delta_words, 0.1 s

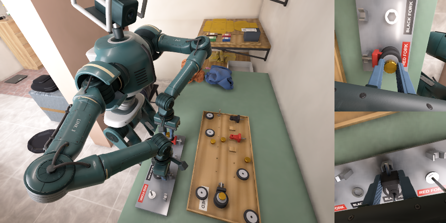R -55 655 316, 0 100 0, -27 0 -96, 33. L -40 619 499, 0 100 1, -89 0 45, 25. Base. Camera 703, -5 68 73, 100 7 0

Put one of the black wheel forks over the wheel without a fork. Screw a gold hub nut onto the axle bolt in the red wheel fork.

R down 2 tipleft 1 open 15 L down 1 near 1 ccw 4 open 10
